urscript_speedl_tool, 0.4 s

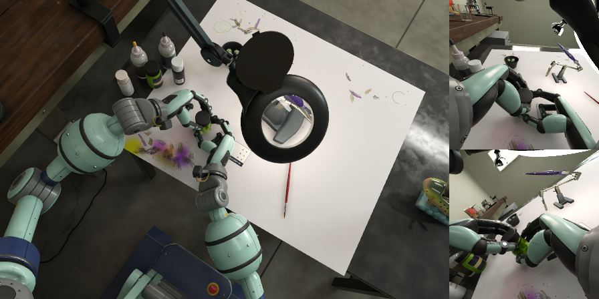R -3 940 361, -52 38 77, 83 0 56, 35, tips 14 20 124, 24 70 125, 8 70 126, -10 43 56. L -10 902 365, 58 79 -20, -33 0 -94, 28, tips 11 -25 124, 25 -67 125, 6 -69 126, -10 -42 57. Camera 973, 5 95 30, 100 -5 0

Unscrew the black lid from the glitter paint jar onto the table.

speedl(in_tool([0.000, 0.000, 0.000, 0.00, 0.00, 0.00]), a=5) # right
rq_move(203) # right
set_thumb([0.000, 0.000, 0.000]) # right
set_index([0.000, 0.000, 0.000]) # right
set_middle([0.000, 0.000, 0.000]) # right
set_ring([0.000, 0.000, 0.000]) # right
speedl(in_tool([0.001, 0.006, -0.006, 0.70, 0.01, -0.91]), a=5) # left
rq_move(221) # left
set_thumb([0.002, 0.001, 0.000]) # left
set_index([0.000, 0.000, 0.000]) # left
set_middle([0.000, 0.000, 0.000]) # left
set_ring([0.000, 0.000, 0.000]) # left
